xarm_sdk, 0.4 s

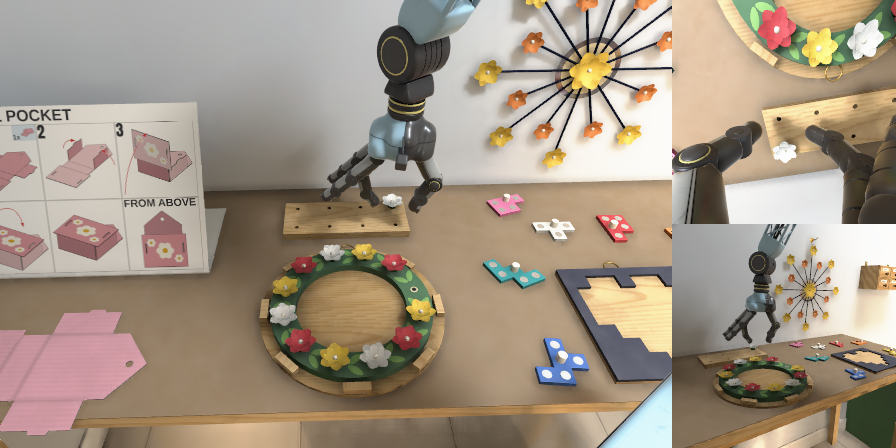R 663 -45 85, 2 2 -100, 71 71 3, 53, tips 0 -40 176, 30 124 158, 0 37 178, -30 123 158. Camera 162 425 593, 64 -43 -64, -56 -83 -1
arm.set_servo_cartesian([662.7, -44.9, 85.2, 178.4, -0.3, 134.9])
arm.set_gripper_position(298)
arm.move_thumb(0.0, -39.5, 175.6)
arm.move_index(30.3, 124.0, 157.7)
arm.move_middle(0.0, 37.1, 177.8)
arm.move_ring(-30.3, 123.2, 158.4)

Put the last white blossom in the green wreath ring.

arm.set_servo_cartesian([712.7, -86.7, 71.6, 178.2, 0.2, 139.6])
arm.set_gripper_position(300)
arm.move_thumb(0.0, -39.6, 175.5)
arm.move_index(30.3, 124.3, 157.5)
arm.move_middle(0.0, 37.3, 177.8)
arm.move_ring(-30.3, 125.1, 156.4)
